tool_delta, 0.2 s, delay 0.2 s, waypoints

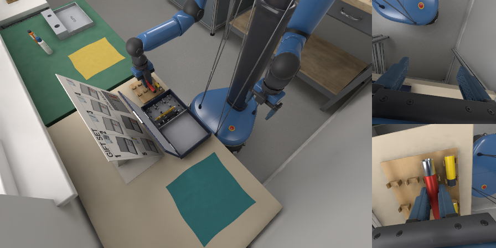R -221 726 605, 1 100 0, 78 -1 63, 21. L 272 613 378, 0 100 0, 63 0 -78, 94. Base. Camera 754, -3 89 45, 100 3 0

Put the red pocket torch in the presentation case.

R500500485500500501479 L500500500 B500500500
